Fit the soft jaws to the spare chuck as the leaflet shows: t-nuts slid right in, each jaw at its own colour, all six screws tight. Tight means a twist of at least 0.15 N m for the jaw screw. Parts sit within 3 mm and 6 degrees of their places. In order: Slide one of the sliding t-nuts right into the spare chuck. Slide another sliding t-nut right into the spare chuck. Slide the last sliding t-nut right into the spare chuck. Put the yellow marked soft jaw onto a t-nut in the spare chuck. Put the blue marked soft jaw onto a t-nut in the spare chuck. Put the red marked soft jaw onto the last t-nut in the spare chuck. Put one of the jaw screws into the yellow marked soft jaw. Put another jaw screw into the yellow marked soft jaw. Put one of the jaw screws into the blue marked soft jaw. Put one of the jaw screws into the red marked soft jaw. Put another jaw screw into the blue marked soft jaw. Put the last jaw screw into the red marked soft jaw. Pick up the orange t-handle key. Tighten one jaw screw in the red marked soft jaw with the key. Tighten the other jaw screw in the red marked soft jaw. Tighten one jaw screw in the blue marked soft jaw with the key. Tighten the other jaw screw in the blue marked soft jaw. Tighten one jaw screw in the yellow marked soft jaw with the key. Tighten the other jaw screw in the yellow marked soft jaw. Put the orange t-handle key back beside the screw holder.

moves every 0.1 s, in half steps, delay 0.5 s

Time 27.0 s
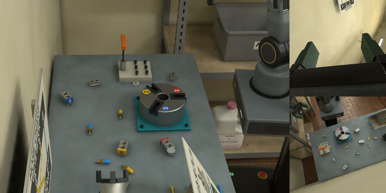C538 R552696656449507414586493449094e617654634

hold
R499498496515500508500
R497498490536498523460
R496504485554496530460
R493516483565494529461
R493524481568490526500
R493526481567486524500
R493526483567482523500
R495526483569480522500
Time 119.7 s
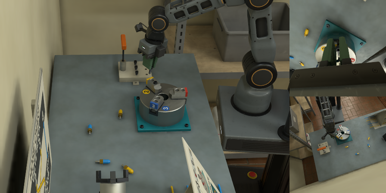C538 R513753613490600500570507571010e598674614

hold
hold
hold
R498502501
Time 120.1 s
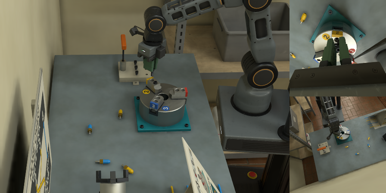C538 R514751604499600500559501581010e595675612

R498506501
R500510500
R500510500
R500510500
R500510500
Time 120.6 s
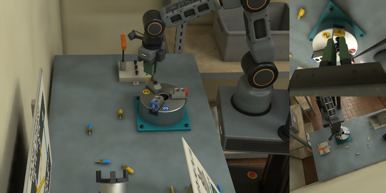C538 R514753603501600499556500583010e594675612

R500510500
R500510500
R500510500
R500510500
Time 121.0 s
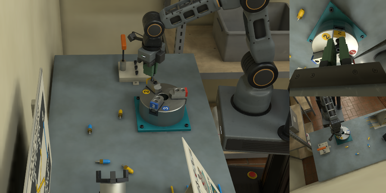C538 R514754603500600499557500582010e594676612

R500510500
R500510500
R500510500
R500510500
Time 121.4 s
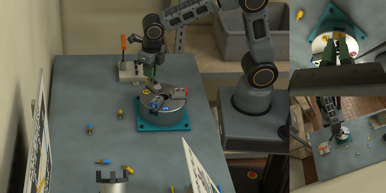C538 R514757603501600499557500582010e593676612

R500508500
hold
hold
hold
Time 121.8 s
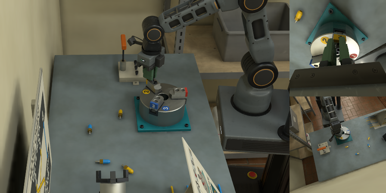C538 R514759603501600499557500582010e592676612

R500500500500500500510
R500500500500500500505
R500498500
hold
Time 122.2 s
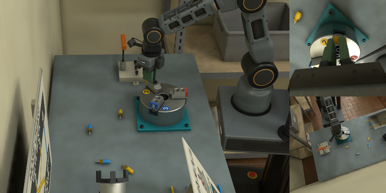C538 R514760603500600499557500582010e591676612

hold
hold
R500500500500500500504
hold
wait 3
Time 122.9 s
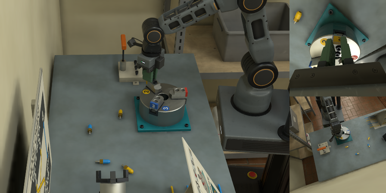C538 R514760603500600499557500582015e591676612

R501490502
R500482506499502503500
R495482531500510515500
R488494562501518529503
R486510593501524535500
R485524605500524534500
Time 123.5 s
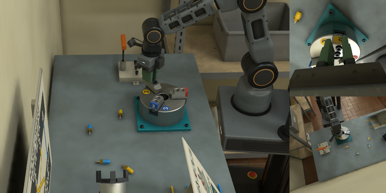C538 R514760602500600499557500582019e592676612

R489528596502522525500
R492526580502520514500
R494522565501516504500
R494520561500514500500
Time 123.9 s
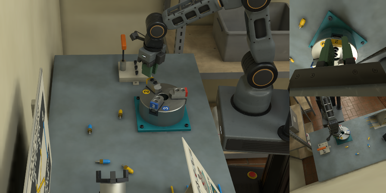C538 R513758611487599500563509577019e598674615

R495524575498518492500
R495530596495524485500
R496536606491526471500
R500536599488524464500
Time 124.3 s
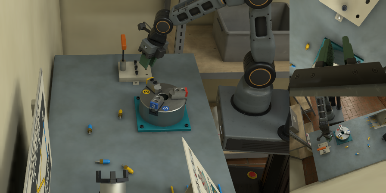C538 R511762629473596503572518567022e599674617

R502538571492518469500
R501538542496512480500
R501524516499508492500
hold
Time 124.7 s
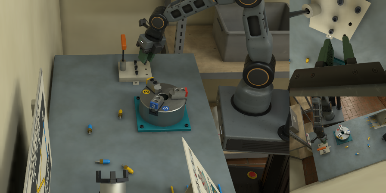C538 R510768645478597504581515557022e591677622

R500500500500500500500
hold
hold
R499508498
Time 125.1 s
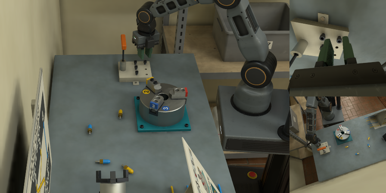C538 R510776660499600499590501544022e578684631

R499518498
R500520500
R500514500
R500508500
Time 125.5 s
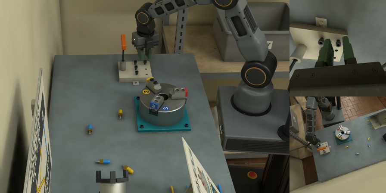C538 R510777661500600499590500543022e577684631

hold
hold
R500500500500500500477
hold
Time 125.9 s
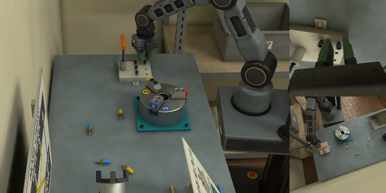C538 R510780661500600499590500543022e576685632

hold
hold
hold
hold
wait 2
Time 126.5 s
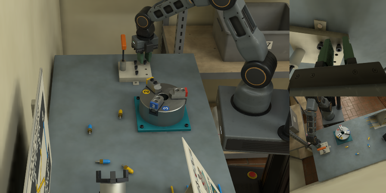C538 R509781661500600499590500543022e575685632

R500492500
R500482500
R500474500
R501468497501498502500
R502450487502490506500
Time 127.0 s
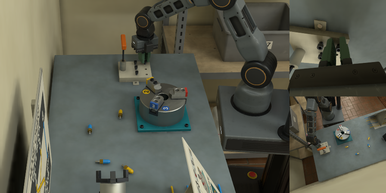C538 R509781661500600499590500543012e575685632

R502432472503482510500
R501422445506476519500
R502424422509474527500
R506428406509472529500
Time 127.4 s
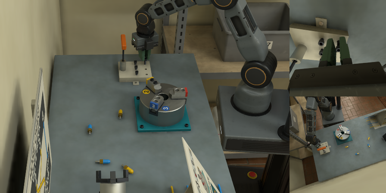C538 R510777661500600499590500543012e577685632

R506436401509470527500
R508452399507468521500
R508464399506466513500
R506480414504470507500
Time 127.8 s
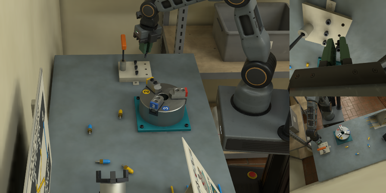C538 R510763653489599502583508556012e586679626

R506492427501476502500
R506498435500478500500
R508500432501476497500
R511500415502470493500
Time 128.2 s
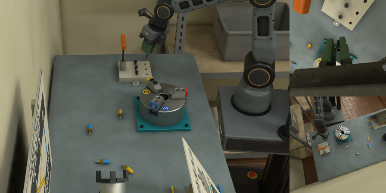C538 R511749629470595504564517575012e605673616

R513500395505464488500
R515502382506462479500
R517502383508462472500
R516504394507466468500
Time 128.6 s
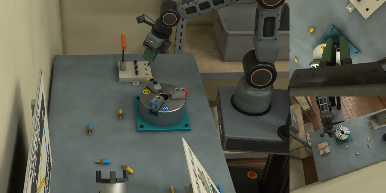C538 R513748616469595501551516584012e608673615

R515506409505470469500
R512518438503476476500
R505526465502482487500
R502520487500492494500
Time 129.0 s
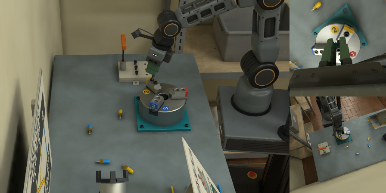C538 R516748591483599498526506596012e603673612

hold
hold
hold
R500502500
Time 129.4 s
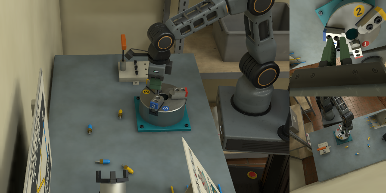C538 R519751577499600500510500599012e596675607

R500504500
R500506500
R498506501498498501500
R498506501
R500508500500500500500
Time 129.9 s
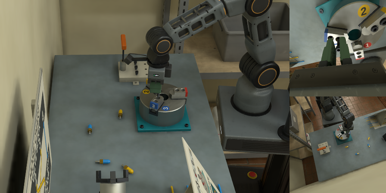C538 R519753576501600500508500600012e594676606

R500510500
R500510500
R501510502
R500510500
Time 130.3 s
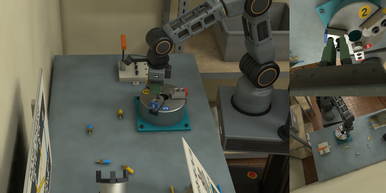C538 R519754576501600499507501600012e593676606

R500510500
R500510500
R500510500
R500510500
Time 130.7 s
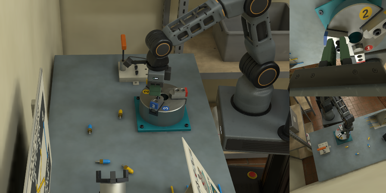C538 R519756576501600499507501600012e593676606

R500510500
R500510500
R500508500
hold
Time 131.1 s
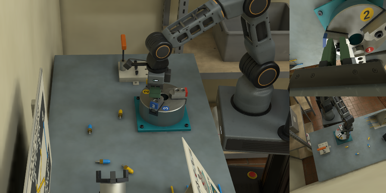C538 R519758576501600499508501600012e592676606

hold
hold
R500498500500500500510
R500498500500500500504
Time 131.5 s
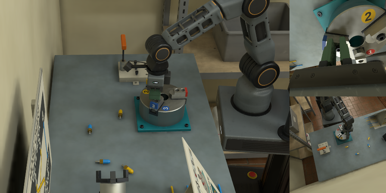C538 R519760576501600499508501600012e591677605

R500498500500500500508
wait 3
R500496500
R500486500
R505476515499498504500
R511472543499496515500
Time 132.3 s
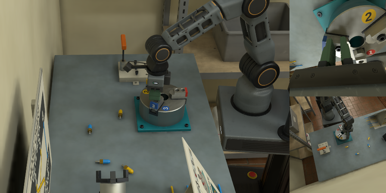C538 R519760576501600499508501600020e591677605

R517476574497496524503
R523488600497494530500
R519498612499494530500
R511498614503494524500
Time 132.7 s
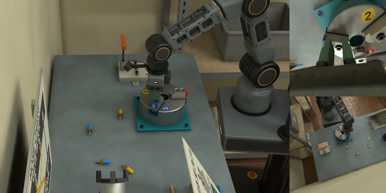C538 R519758576500600499507501600020e593676606

R501498601505494517500
R494500580507496508500
R490502568508498504500
R485504564506498500500
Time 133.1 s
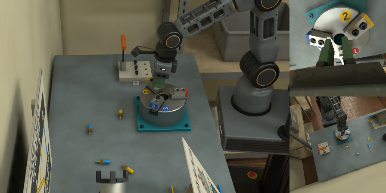C538 R522755590485599497504504600020e605673612

R479510574507496496500
R468522590508494491500
R458538598505494484500
R450552592501494477500
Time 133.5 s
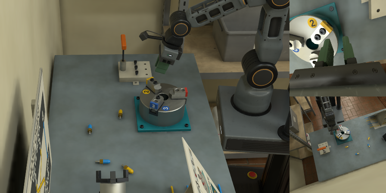C538 R523754611472596498499502600023e615673615

R446562580500494473500
R449564569497496472500
R461560555498496475500
R475554533500498485500
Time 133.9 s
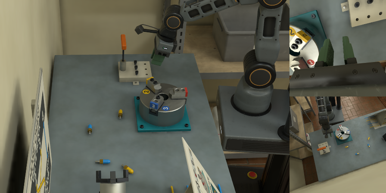C538 R519757627475597502496497600023e608673616

R488538514500498494500
R496518506
hold
hold
